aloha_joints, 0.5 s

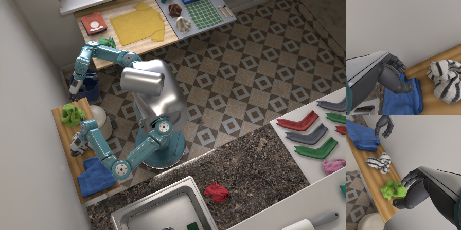R joints 75 52 -39 130 75 -97 38, 425 -193 1132, 0 0 -100, 88 47 0, 52, tips 15 14 124, 21 80 126, 4 80 125. L joints 99 29 -80 108 58 -104 92, 516 113 1092, 0 0 -100, -94 -34 0, 47, tips 15 -16 124, 21 -78 125, 4 -78 125. Torso joints 319. Base. Camera 247 686 2539, -18 -36 -92, -92 40 3
[1.732, 0.498, -1.392, 1.891, 1.019, -1.823, 1.612, 0.49, 0.015, -0.016, 0.124, 0.021, -0.078, 0.125, 0.004, -0.078, 0.125, 1.308, 0.901, -0.672, 2.272, 1.313, -1.692, 0.670, 0.54, 0.015, 0.014, 0.124, 0.021, 0.080, 0.126, 0.004, 0.080, 0.125, 0.319, 0.000, 0.000, 0.000]

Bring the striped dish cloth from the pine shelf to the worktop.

[1.732, 0.500, -1.391, 1.893, 1.018, -1.822, 1.613, 0.49, 0.015, -0.016, 0.124, 0.021, -0.078, 0.125, 0.004, -0.078, 0.125, 1.308, 0.902, -0.673, 2.271, 1.314, -1.693, 0.668, 0.54, 0.015, 0.013, 0.124, 0.021, 0.080, 0.126, 0.004, 0.081, 0.125, 0.319, 0.002, -0.003, -0.013]
